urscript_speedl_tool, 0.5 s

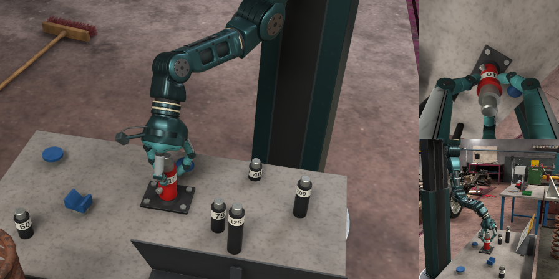R -82 841 888, 1 100 0, 22 0 98, 35, tips 0 -25 151, 23 13 151, -22 13 151. Base. Camera 924, 1 64 77, 100 -2 0

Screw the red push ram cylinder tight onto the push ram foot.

speedl(in_tool([0.000, 0.000, -0.002, 0.01, 0.01, 0.46]), a=5)
rq_move(219)
set_thumb([0.000, 0.000, 0.000])
set_index([0.000, 0.000, 0.000])
set_middle([0.000, 0.000, 0.000])
set_base([0.000, 0.000, 0.000])
